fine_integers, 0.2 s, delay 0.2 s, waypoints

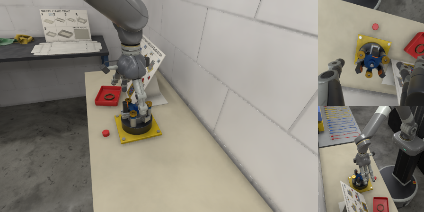R 622 74 155, 0 0 -100, 16 99 0, 151, tips 0 -88 176, 30 123 158, 0 86 179, -30 123 158. Camera 337 -386 523, 54 59 -60, 77 -64 7
62235,7390,15518,2567,31281,34,15073,0,-8829,17608,3034,12311,15847,0,8574,17872,-3034,12309,15848

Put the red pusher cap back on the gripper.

60095,8057,15879,2596,31390,-24,12493,0,-7559,17538,3034,12422,15738,0,7274,17803,-3034,12466,15700
